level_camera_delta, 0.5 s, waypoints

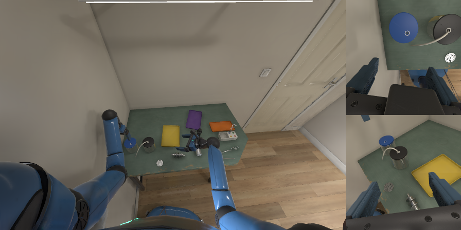R 56 701 409, -75 56 37, 43 -1 90, 94. L -357 704 448, 0 100 0, 99 0 -11, 94. Base. Camera 971, 0 73 69, 100 0 0

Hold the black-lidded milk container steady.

R425531526 L519525482541519497449
